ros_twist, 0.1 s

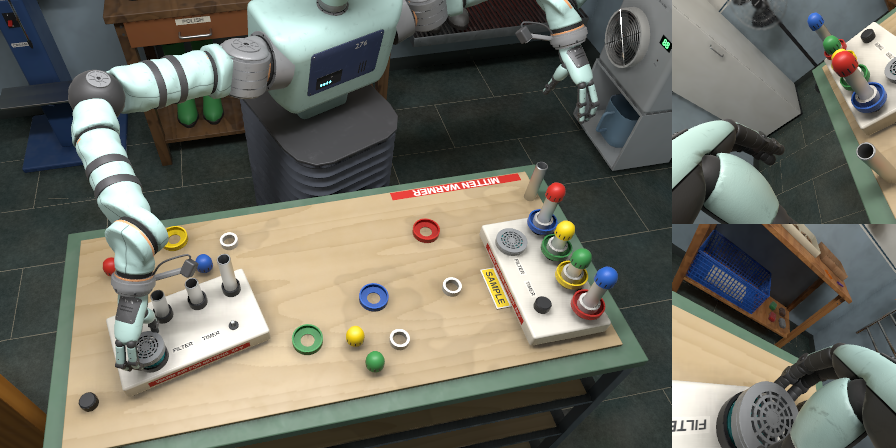R 497 -630 944, 0 0 -100, 66 -75 0, 52, tips 13 5 105, 20 70 105, 5 70 105. L 514 270 1072, 0 0 -100, -100 0 0, 81, tips 13 10 103, 18 -89 104, 3 -90 105. Base. Camera 1020 -585 1806, -52 33 -79, 53 85 0

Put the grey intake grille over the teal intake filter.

right_twist: {linear: {x: -0.003, y: 0.007, z: 0.000}, angular: {x: 0.00, y: 0.00, z: 0.00}}
right_gripper: {position: 0.038}
right_thumb: {thumb_x: 0.000, thumb_y: 0.000, thumb_z: 0.000}
right_index: {index_x: 0.000, index_y: 0.000, index_z: 0.000}
right_middle: {middle_x: 0.000, middle_y: 0.000, middle_z: 0.000}
left_twist: {linear: {x: 0.000, y: 0.000, z: 0.000}, angular: {x: 0.00, y: 0.00, z: 0.00}}
left_gripper: {position: 0.081}
left_thumb: {thumb_x: 0.000, thumb_y: 0.000, thumb_z: 0.000}
left_index: {index_x: 0.000, index_y: 0.000, index_z: 0.000}
left_middle: {middle_x: 0.000, middle_y: 0.000, middle_z: 0.000}
cmd_vel: {linear: {x: 0.000, y: 0.000}, angular: {z: 0.00}}
